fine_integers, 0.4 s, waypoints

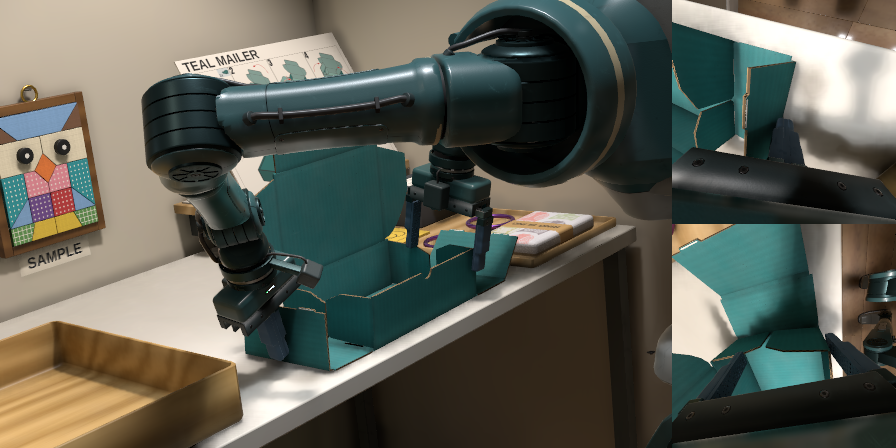R 449 -140 848, 21 1 -98, -98 -1 -21, 110. L 475 195 807, 15 -33 -93, 0 94 -34, 0. Base. Camera -504 1080 1273, 67 -70 -23, -74 -67 -12
44946,-14025,84809,-21173,20900,-2163,11000,47545,19488,80721,-422,29492,-5108,0,0,0,0

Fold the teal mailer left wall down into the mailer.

44816,-14088,83810,-21386,21102,-1753,11000,47631,19035,80719,-449,29463,-5291,9,-5,-3,-3
